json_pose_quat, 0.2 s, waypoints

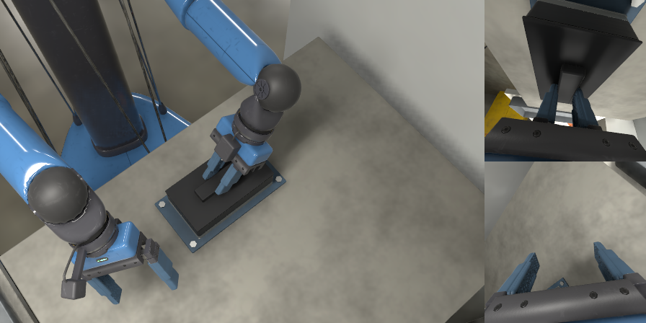R 548 -27 123, 50 21 -84, -23 -91 -36, 94. L 410 157 78, 15 -55 -82, 97 26 0, 27. Base. Camera 762 52 981, -37 16 -91, 40 92 0
{"right": {"position": [0.548, -0.027, 0.123], "rotation": [0.149, -0.946, 0.158, -0.240], "gripper": 0.094}, "left": {"position": [0.410, 0.157, 0.078], "rotation": [0.241, 0.580, 0.757, -0.181], "gripper": 0.027}, "base": [0.000, 0.000, 0.000]}

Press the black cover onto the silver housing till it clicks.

{"right": {"position": [0.547, -0.026, 0.123], "rotation": [0.148, -0.947, 0.160, -0.237]}, "left": {"position": [0.409, 0.157, 0.079], "rotation": [0.238, 0.580, 0.758, -0.180], "gripper": 0.056}}
